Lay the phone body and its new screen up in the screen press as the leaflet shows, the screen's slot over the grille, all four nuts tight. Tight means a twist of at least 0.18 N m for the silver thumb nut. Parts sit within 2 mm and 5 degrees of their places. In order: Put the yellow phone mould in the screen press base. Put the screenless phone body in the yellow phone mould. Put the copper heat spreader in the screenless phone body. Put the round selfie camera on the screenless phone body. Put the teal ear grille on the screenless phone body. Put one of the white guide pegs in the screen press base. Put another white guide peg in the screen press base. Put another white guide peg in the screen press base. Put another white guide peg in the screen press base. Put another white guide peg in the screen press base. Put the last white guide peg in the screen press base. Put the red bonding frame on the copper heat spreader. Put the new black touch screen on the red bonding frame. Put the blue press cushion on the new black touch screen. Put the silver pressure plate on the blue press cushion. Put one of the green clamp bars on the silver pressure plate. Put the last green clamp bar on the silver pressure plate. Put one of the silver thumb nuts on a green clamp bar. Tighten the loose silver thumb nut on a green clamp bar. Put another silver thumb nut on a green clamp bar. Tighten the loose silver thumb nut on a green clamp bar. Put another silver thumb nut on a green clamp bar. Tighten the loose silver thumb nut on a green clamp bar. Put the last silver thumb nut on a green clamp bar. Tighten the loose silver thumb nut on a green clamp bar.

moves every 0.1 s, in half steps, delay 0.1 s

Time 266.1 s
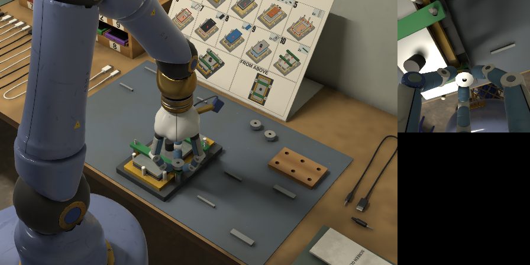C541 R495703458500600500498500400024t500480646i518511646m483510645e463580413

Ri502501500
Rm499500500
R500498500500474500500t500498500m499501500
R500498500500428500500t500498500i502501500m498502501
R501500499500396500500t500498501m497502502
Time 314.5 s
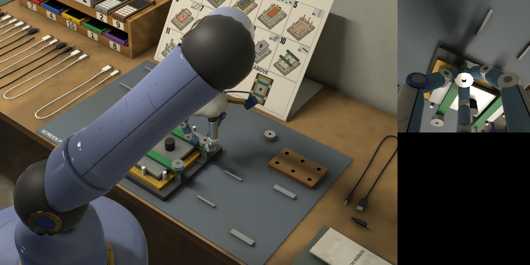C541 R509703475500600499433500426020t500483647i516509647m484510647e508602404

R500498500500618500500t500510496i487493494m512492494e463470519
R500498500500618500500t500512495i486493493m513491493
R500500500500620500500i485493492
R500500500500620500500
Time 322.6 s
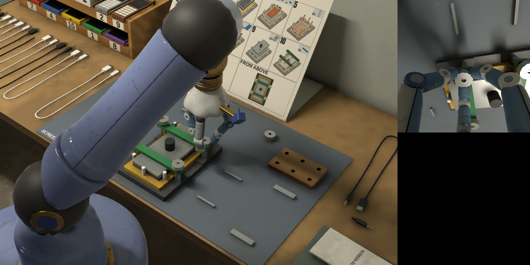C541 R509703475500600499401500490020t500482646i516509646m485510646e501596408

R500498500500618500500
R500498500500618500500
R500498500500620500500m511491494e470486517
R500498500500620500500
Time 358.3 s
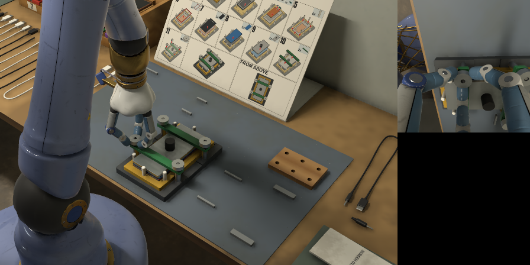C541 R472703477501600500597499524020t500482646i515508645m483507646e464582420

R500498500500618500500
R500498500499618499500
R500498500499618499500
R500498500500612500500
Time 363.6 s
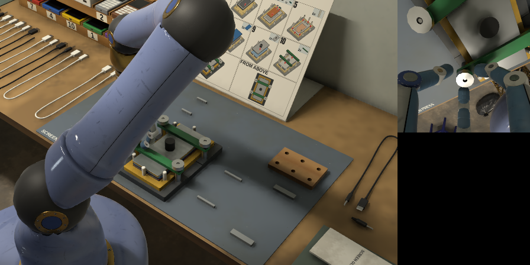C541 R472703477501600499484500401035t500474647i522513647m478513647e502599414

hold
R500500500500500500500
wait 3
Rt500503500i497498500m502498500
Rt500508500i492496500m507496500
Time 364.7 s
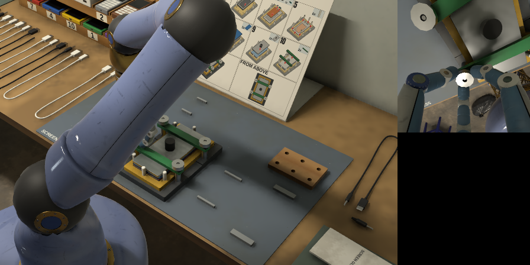C541 R472703477501600500486500401022t500482647i517510648m483509647e503599414

R500500500500508500500
R500498500500548500500
R500498500500592500500
R500498500500614500500t500507497i488495494m511493494
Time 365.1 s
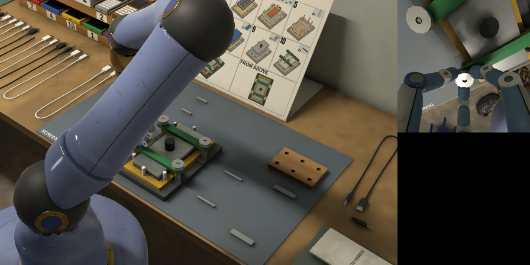C541 R472703477501600499473500404020t500483645i516508646m484509646e501598414

R500498500500620500500i487495493m511493494
R499498501500620500500
R499498501501620499500
R499498501501618499500
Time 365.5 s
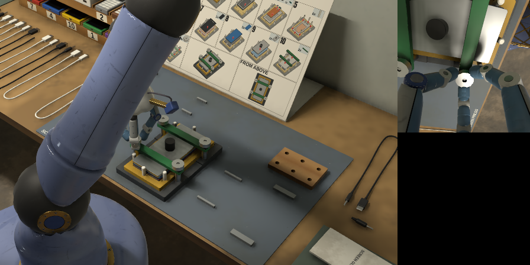C541 R472703477500600499410500457020t500483645i517508646m485509645e489590415

R499498501500618500500
R499498501500620500500i486497494
R499498501500620500500
R500498503500618500500e470492506
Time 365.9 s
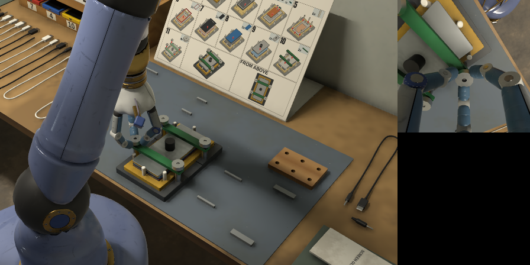C541 R472703477501600499409501540020t500483646i517507646m485509645e478585417

R500498503500618500500
R500498503500618500500
R500498503501618499500
R500498503501618499500
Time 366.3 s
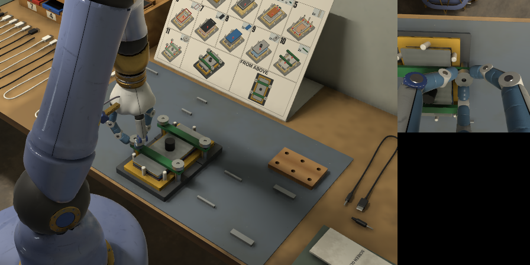C541 R472703476501600499461501592020t500482646i517507646m485508645e471584419

R500498503501618499500
R501498501500620500500t500509496i487498495m510494495
R501498501500620500500
R501498501500620500500
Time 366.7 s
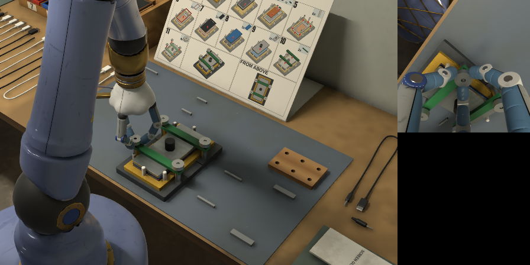C541 R472703477501600499545500589020t500482646i516507645m484508645e466583420

R501498501501618499500
R501500501501618499500
R501500501501618499500
R501498501500618500500i489497495m513495494e494498503
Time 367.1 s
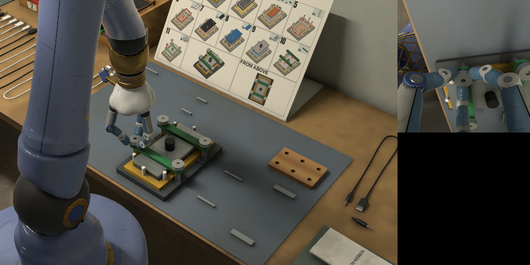C541 R472703477501600499597500524020t500482646i515508646m483507646e463582421

R500498500500620500500
R501500499500618500500
R500498500500610500500
R500498500500572500500
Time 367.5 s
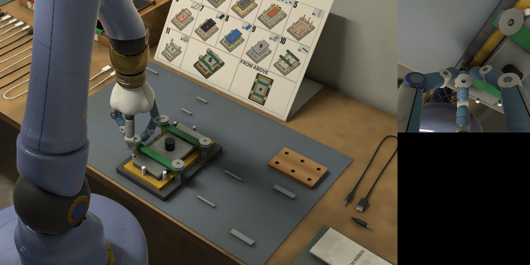C541 R472703477500600500574500433020t500483645i514509646m483508646e461582421

hold
Rt500506497i491496495m512494494
Rt500504498i493498497m509495496
R501498499499500499500t500503499i495498498m507497497
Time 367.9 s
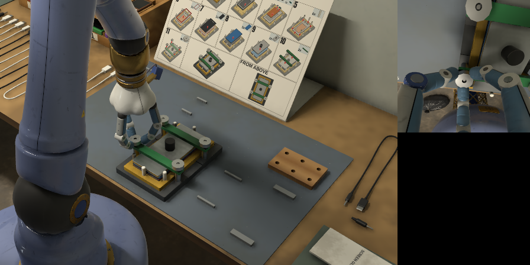C541 R472703477500600500550500413020t500483645i515509646m483509646e460582422

Rt500501499i498499499m503499499
R500500500500500500500t500500499i500501500m500501500
Rt500499500i501501500m499501500
Rt500499500i501501500m499501500
Rt500498500i502501500m498501500
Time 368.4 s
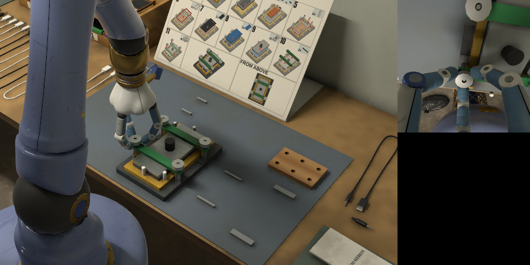C541 R472703477501600499550499413023t500482645i516510646m482510647e460582422

Rt500495500i504503500m496502500
Rt500495501i505503500m497502500
Rt500496501m498502500
Rt500497501
R500498500500492500500
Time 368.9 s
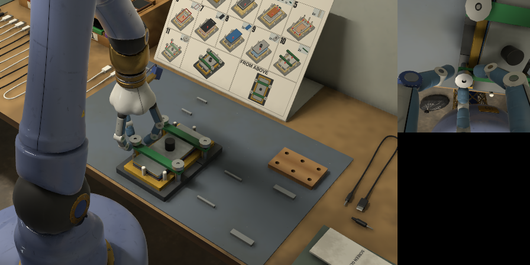C541 R472703477501600499550499413033t500476646i521513646m478512647e460582422

R500498500500452500500
R500500500500408500500
R500500500500386500500
R500500500500382500500
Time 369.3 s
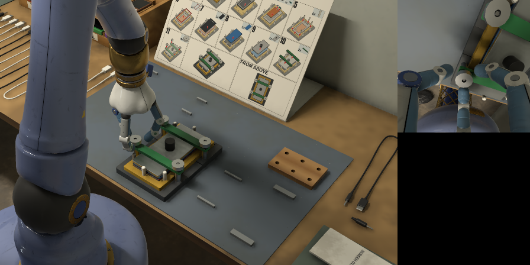C541 R472703477501600500576499435035t500474647i522513646m478513647e460582421

R500500500499382501500
R500500500499380501500
R500500500500380500500
R500498500500380500500e521502494
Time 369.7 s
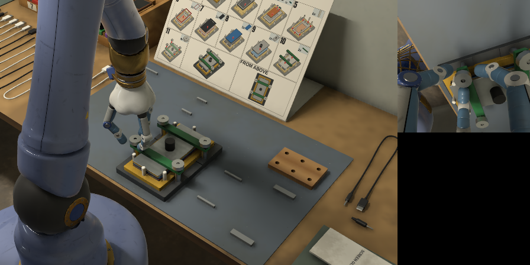C541 R472703477501600499599499514035t500474647i522513646m478513647e463582421

R500498500499380501500
R503500500499382501500
R500500500500382500500
R499500499500382500500
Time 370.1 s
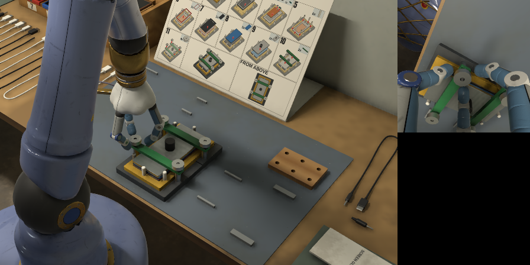C541 R472703477501600499553500585035t500474647i522513646m478513647e467582420

R499500499499380501500
R500500500499380501500
R501500501500382500500e531508493
R500498500500382500500
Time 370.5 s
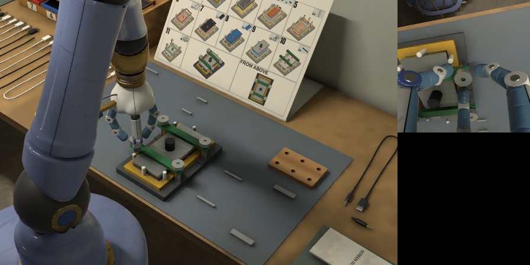C541 R472703477501600499480501598035t500474647i522513646m478513647e471583419

R500498500500380500500
R500500500500380500500
R500500500499382501500
R500500500499382501500
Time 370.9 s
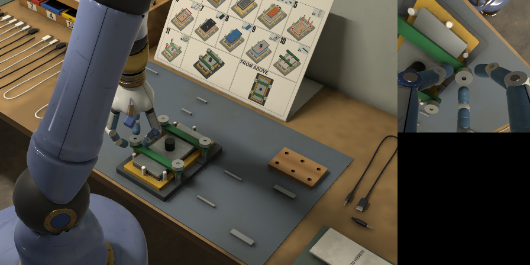C541 R472703477501600500408501538035t500474647i522513646m478513647e478585417

R500500500500382500500e553522492
R500500500500382500500
R500500500500382500500
R500500500500382500500
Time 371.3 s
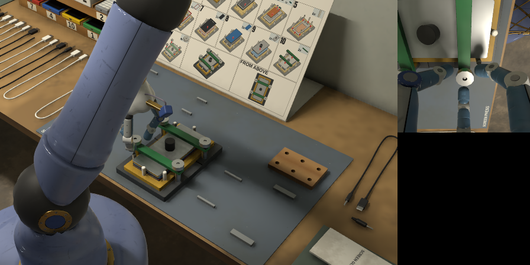C541 R472703477501600499411500455035t500474647i522513646m478513647e489590416

R500500497500382500500
R501500499500388500500
R500500500500430500500
R500500500500472500500
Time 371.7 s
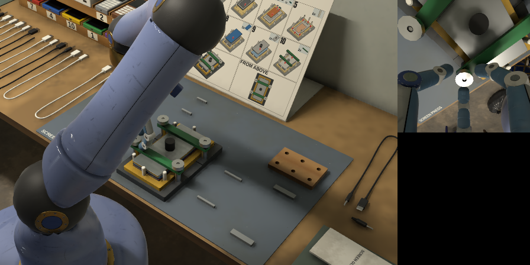C541 R472703477501600499465500406035t500474647i522513646m478513647e500597414

hold
hold
hold
hold
hold
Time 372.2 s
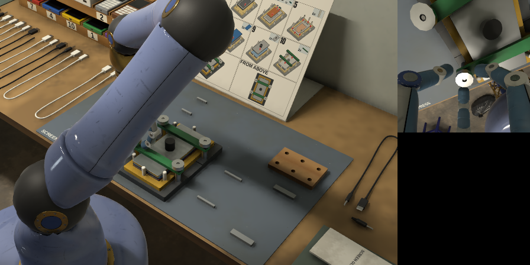C541 R472703477501600499486500401035t500474647i522513646m478513647e502598414

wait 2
Rt500506500i496497500m505497500
Rt500511500i491494500m510495500
Rt500511500i490494500m510494500
Rt500503499i496498499m504498499
Rt500504497i494497496m507496495
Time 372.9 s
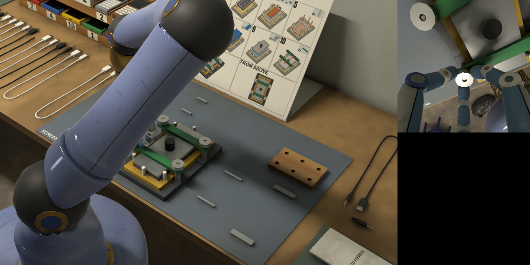C541 R472703477501600499486500401021t500482647i516509647m483510648e502598414

R500502500t500507495i491495494m510494493
R500500500500526500500
R500500500500572500500
R500498500500606500500
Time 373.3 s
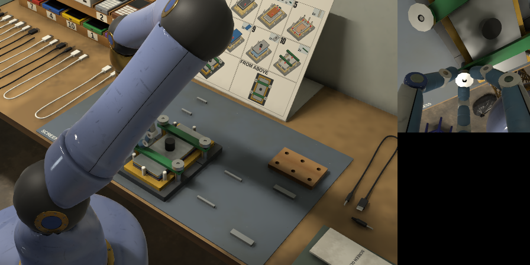C541 R472703477501600499485500401020t500483646i516509646m484509646e501598414

R500498500500618500500t500507497i490496495m510493495
R500498500500620500500t500509496i488496494m511492494
R499498501501620499500
R499498501501620499500e450476508
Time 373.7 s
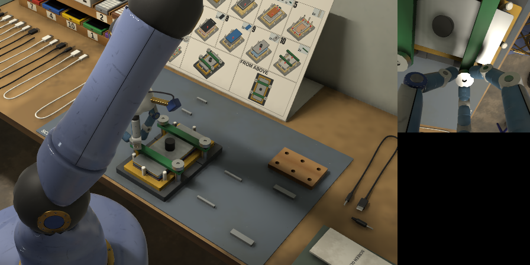C541 R472703477500600499415500447020t500482646i516508646m485510646e490590415

R499498501500620500500i487496494m510492494
R499500501500618500500
R499498501500618500500
R499498501500618500500
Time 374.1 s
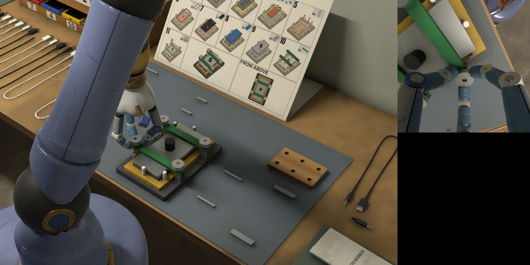C541 R472703477501600499405501531020t500482646i517508646m485509645e480586417

R499500501500618500500
R499498501501618499500
R500498503501618499500
R500500503500618500500
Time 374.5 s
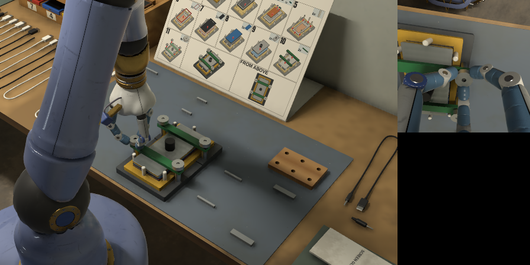C541 R472703476501600499461501592020t500482646i516508645m485508645e472583419

R500500503500620500500
R500498503500620500500
R500498503501618499500e487498501
R501500501501618499500t500511495i489498495m511493494
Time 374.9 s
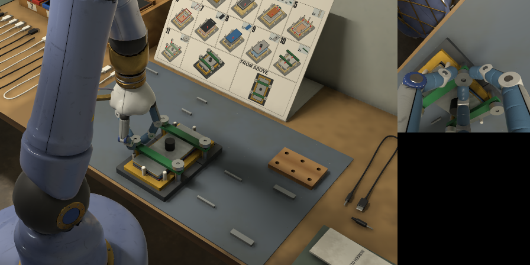C541 R472703477501600499545501589020t500482646i516507645m484508646e467582420

R501500501501618499500
R501498501500618500500
R501498501500618500500
R501498501501620499500
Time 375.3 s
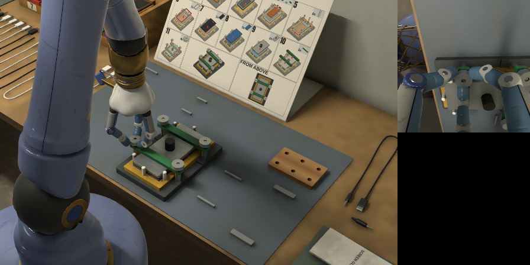C541 R472703477501600499597500524020t500482646i515508645m484508646e464582421

R501498501501620499500
R500500500500618500500
R501500499500618500500
R501498499500594500500t500509496i490495495m513492493
